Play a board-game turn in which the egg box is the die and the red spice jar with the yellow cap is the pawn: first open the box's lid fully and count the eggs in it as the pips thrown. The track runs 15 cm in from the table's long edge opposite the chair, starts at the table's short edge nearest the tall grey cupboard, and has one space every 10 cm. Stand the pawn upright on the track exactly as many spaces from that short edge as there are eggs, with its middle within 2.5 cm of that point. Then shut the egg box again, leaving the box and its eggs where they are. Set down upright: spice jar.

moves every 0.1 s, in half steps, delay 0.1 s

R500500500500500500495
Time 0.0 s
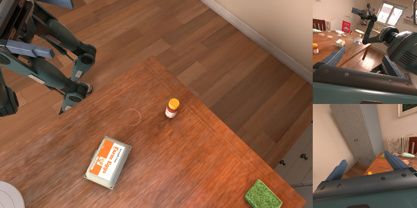C563 R460574326599507486485512402110e395643317 L467601448459508409409490540110e436642526

R501508494501500503500
R502524485501502505490
R502546473503504511500
R503566460503506518486
R500582452503506523500
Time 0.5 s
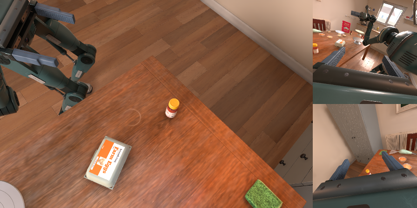C563 R461584320597515483481512402086e391648321 L467601448459508409409490540110e436642526

R500592449504506525483
R498598452504508525500
R493602457505508526483
R490604462505508526500
R489604463504508525483
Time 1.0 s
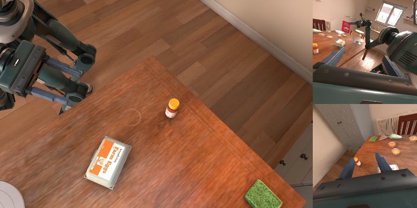C563 R459611307590539478472510404056e380658329 L467601448459508409409490540110e436642526

R487606467504508525500
R485606470505508526482
R483606474505508526500e467516529
R479606476505508526481e469514528
R478606478504508528500e467510525
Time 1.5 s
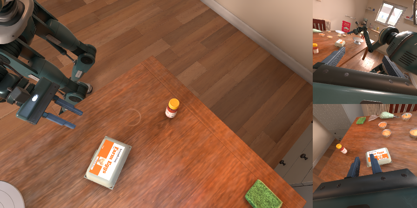C563 R455640299576560475463507407021e369663338 L467601448459508409409490540110e436642526

R477606480504508528486e467506520
R475602483505508526500e472504516
R476594486504508525493e479504513
R481572489502506520500
R488548493502504513500
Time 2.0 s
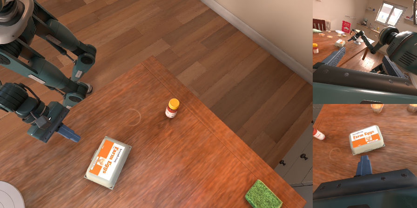C563 R449666295558577472456501410000e363664342 L467601448459508409409490540110e436643526

R493526496502502508500
R497512498
hold
hold
R503500499
R507512495
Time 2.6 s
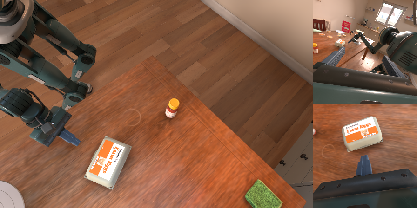C563 R448669294555579473455500410000e362664342 L467601448459508409409490540110e436642526

R513528489
R519542483
R524552479
R526554478
R526550478
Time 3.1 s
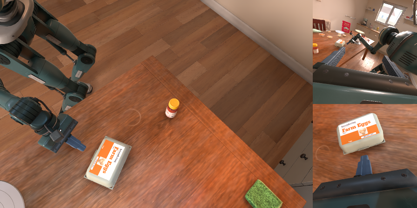C563 R454681290555579473456500410000e365665343 L467601448460508409409490540110e436642526

R523532484
R519512491
R513494494
R509486496e515500497
R506474497
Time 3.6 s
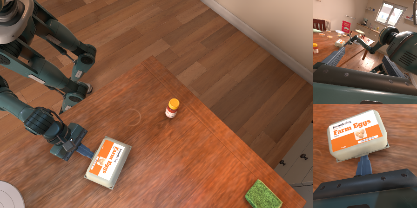C563 R458684287555579473456500410000e369665341 L467601448459508409409490540110e436642526

R506464497
R506458497501502503500
R512454495502502504500
R518452492503500506500
R524452491503500506500
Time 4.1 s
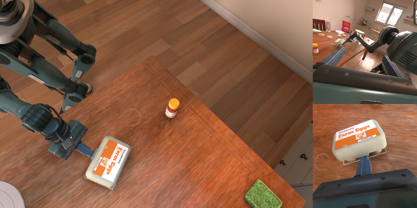C563 R461674286553580473455500411000e375661335 L467601448459508409409490540110e436642526

R529454489503500506500
R533458487503500506500
R538462483503500506500e536460454
R542468483503500506500e534454453
R546474481503500506500
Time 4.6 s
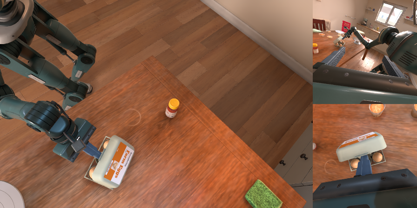C563 R471661282547585476455500411000e386652323 L467601448460508409409490540110e436642526

R549478480502500504500
R551484481502498504500
R552490479503498506500e543454474
R553498477e544454477
R550504478501502503500
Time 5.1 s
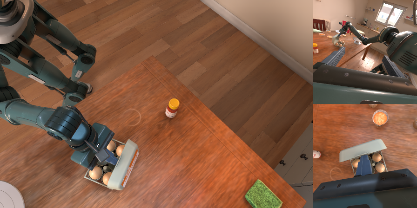C563 R485658276543588479455500411000e399640316 L467601448460508409409490540110e436642526

R543508486502500501500
R534508490
R517506494
R505502499
hold
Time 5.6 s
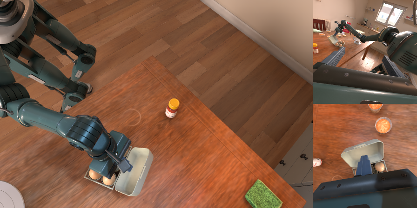C563 R492660273542588479455500411000e406637317 L467601448460508409409490540110e436642526

hold
R508498514498500499510
R514496531498500499515
R524496554499500497500e500506504
R532494572499500495518e503508506
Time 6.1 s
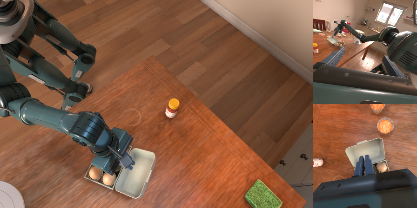C563 R494659278543588478455500411014e406638318 L467601448459508409409490540110e436642526

R537494584497500494500
R542498591497500494515
R544498595497500494500e520506514
R542498594499500495515e520498509
R541500593499500495500e525496512
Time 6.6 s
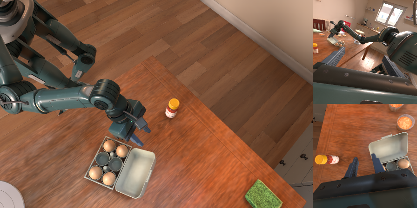C563 R506658304548584476455500411047e410640322 L467601448459508409409490540110e436643526

R542500594497500494516e530494515
R543502592497500494500e533492515
R542508591497500494513e534492517
R538518582499500495500e530490515
R532526572499498495504e527490513
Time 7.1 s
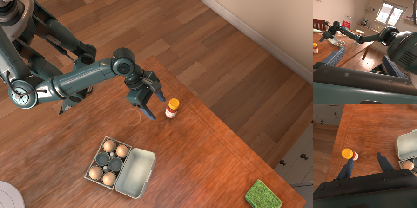C563 R517660329553581473455500411073e419638326 L467601448459508409409490540110e436642526

R522524550e519496511
R514518531e512496507
R507508516e505496503
Re500498500
R498502499500500500500
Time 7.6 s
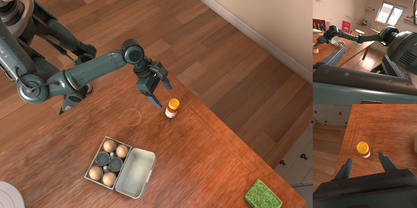C563 R521664337554580473455500411076e422637328 L467601448459508409409490540110e436642526

hold
R501502498
R508508498
R515518495500500500496
R527532490
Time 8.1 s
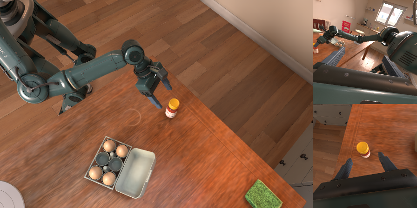C563 R522665337554580473455500411076e423637329 L467601448459508409409490540110e436642526

R533540487500500500496e517490507
R533542487e518488508
R531540483498500499496e517496515
R528538488
R522532490501500498500
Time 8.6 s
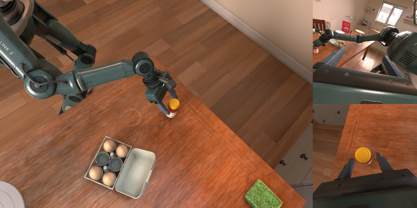C563 R530676333554580473455499411064e428636333 L467601448460508409409490540110e436642526

R517526491
R513520494e512494507
R507510495
R502502497500500500497
R500500500
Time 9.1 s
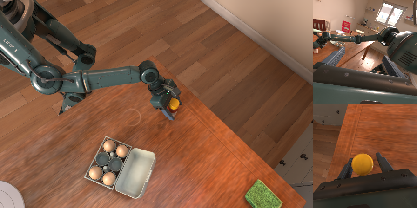C563 R534681331554580473455500411063e430636335 L467601448459508409409490540110e436642526

R500500500500500500469
hold
hold
hold
hold
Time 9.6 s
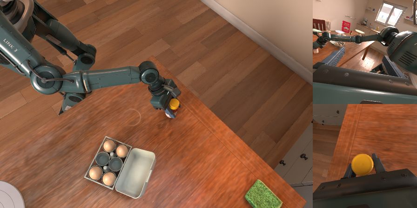C563 R534681331554580473455500411041e430636335 L467601448459508409409490540110e436642526

hold
R500498500
R500490500
R500480500
R500468500
R500462500
R500468500
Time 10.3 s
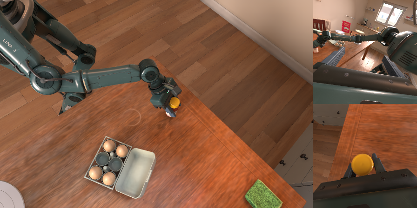C563 R534675331554579473455500411041e430634333 L467601448459508409409490540110e436642526

R501478503
R500488500
R500494500
hold
hold
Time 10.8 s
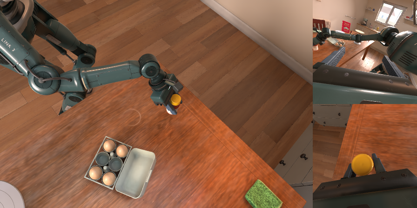C563 R534673331554580473455500411041e430633333 L467601448459508409409490540110e436642526

R486500496500502500500
R469500494
R446498485500504500500
R428498481500504500500
R414500477500506500500
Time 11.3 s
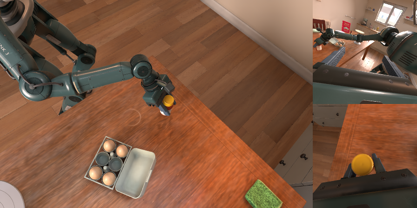C563 R523672329554579472453500412041e421634325 L467601448459508409409490540110e436642526

R406500475501506503500
R402498473501508503500
R401498475500508500500
R401498475500506500500
R402498473501506503500
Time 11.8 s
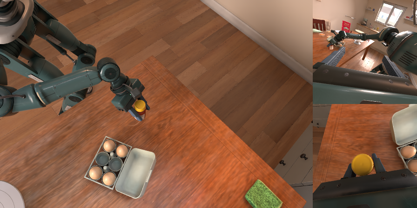C563 R497671322552579468448500415041e399630310 L467601448459508409409490540110e436642526

R402500473501508503500
R402500473500508500500
R402500473500508500500
R407504476502506501500
R431520483502504501500
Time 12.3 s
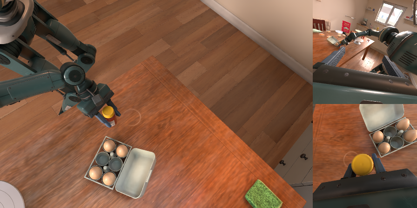C563 R471672315550579465443500418041e380607300 L467601448459508409409490540110e436642526

R456536488499504502500
R479540492
R493534496
R500524500
R499516502
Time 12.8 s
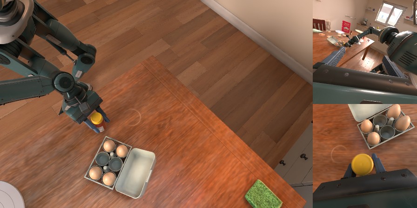C563 R466680313549579464441500419041e379606300 L467601448459508409409490540110e436642526

R500508500
R500504500
hold
hold
R500504500502500501529
hold
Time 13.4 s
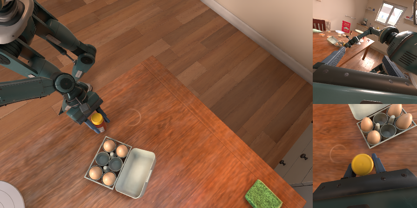C563 R466681314549579464442500419043e379607300 L466601448459508409409490540110e436642526

hold
hold
hold
hold
R496494502
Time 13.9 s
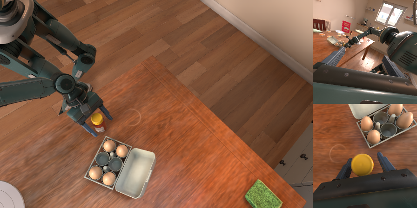C563 R466681314549580465441500419070e379607300 L467601448459508409409490540110e436642526

R489480507
R480462514
R470444520
R468430523500502500497
R474420522498504499500
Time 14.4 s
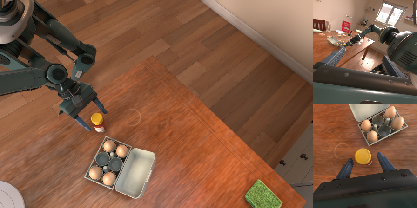C563 R460670318549580464441500419068e377593299 L467601448459508409409490540110e436642526

R505428507495510497488
R550448485491518492500
R585470466489526491484
R596486459487530490500e564678526
R598496460486530492483
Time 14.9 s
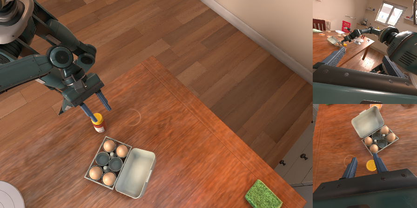C563 R473657313546573449427498432042e384615302 L467601448459508409409490540110e436642526

R599496461486530492500
R597500461487530490483e599556549
R594502462485530489500e599506537
R590512465485528489487e597474529
R585534466487526490500e595466532
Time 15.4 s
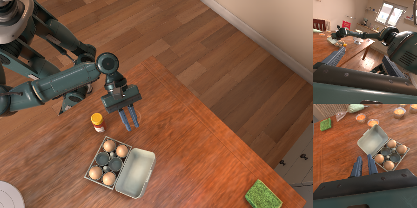C563 R501659302533562429410498457006e410626313 L467601448460508409409490540110e436642526

R571554470489522491492e580478537
R554564476490516494500e562494541
R535562483493510496500e546502536
R522548490498506496500e529502526
R513528494499502497500
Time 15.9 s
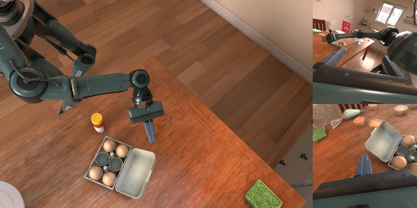C563 R511673297526557422405500469000e426624323 L467601448460508409409490540110e436642526

R506510497498500499500
R502504501
hold
hold
R504510489
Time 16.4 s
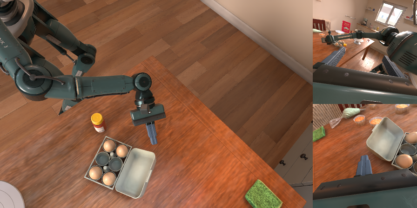C563 R512675297526556421405500469000e427624324 L467601448459508409409490540110e436642526

R506522478e509492505
R508532470e514490508
R512534468e517494515
R510534467e516498516
R507530467e514498515
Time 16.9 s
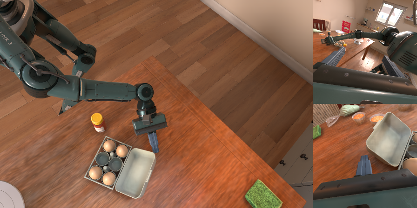C563 R515683289526556421405500469000e431623327 L467601448459508409409490540110e436642526

R503518474e508500510
R500504484e500494500
R495492493e494486490
R495480497e493480484
R493474500500500500500e495474481
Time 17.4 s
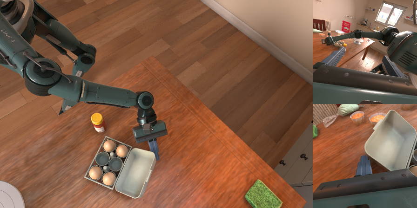C563 R514682285526556421405500468000e432621327 L467601448459508409409490540110e436642526

R490472501e492470479
R486468504e486472476
R481464505
R476462509
R471462511
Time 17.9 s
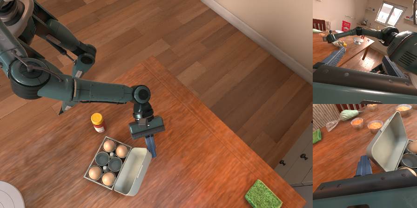C563 R510674287526556421405500468000e427614320 L467601448459508409409490540110e436642526

R464466514
R459470515
R456474516505502503500
R455478518513504505500
R448486521521506508500
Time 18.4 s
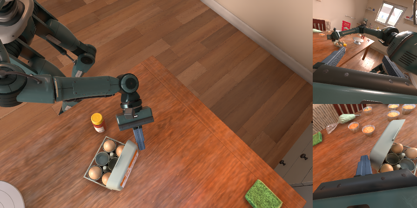C563 R499666291525560424405500469000e418609311 L467601448459508409409490540110e436642526

R445494523525508508500
R444504525525508508500
R446512524525508508500
R450520522524508507500
R457522519522506506500
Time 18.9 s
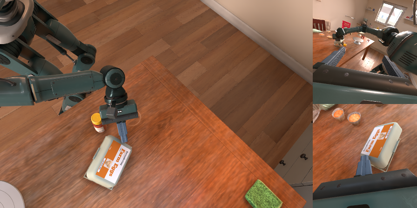C563 R484667298515577438403500476000e408606306 L467601448459508409409490540110e436642526

R466522515516504505500
R477518512512504503500
R489510507
hold
hold
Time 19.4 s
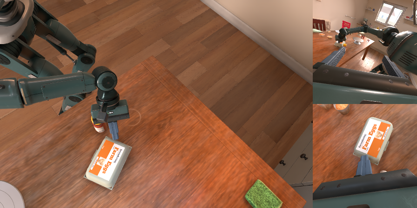C563 R479671300512583445402500478000e404606304 L467601448459508409409490540110e436642526

hold
R499488502500500500510
R495472504500500500524
R490452506
R485438510500500500540
R477428516500500500532
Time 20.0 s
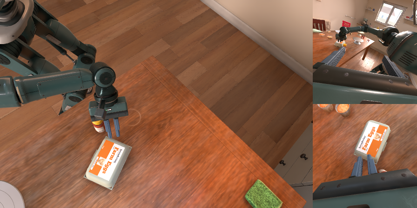C563 R477663301512583445402500478023e401603303 L467601448459508409409490540110e436642526

R468424523499500502540
R467432525499500502535
R468446523500500500534
R477462516
R485476510
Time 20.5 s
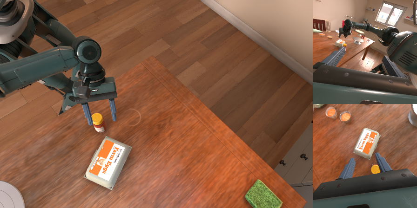C563 R469645307513583445403501478068e396599301 L467601448459508409409490540110e436642526

R493488505
hold
hold
hold
hold
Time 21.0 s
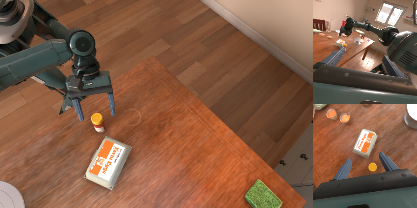C563 R468643308513583445402500478080e395599301 L467601448459508409409490540110e436642526

hold
hold
hold
hold
hold
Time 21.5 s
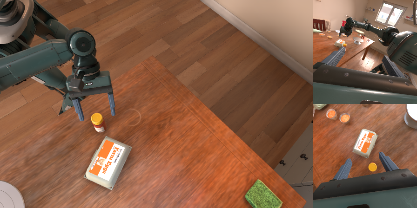C563 R468643308513583445402500478080e395599301 L467601448459508409409490540110e436642526

done
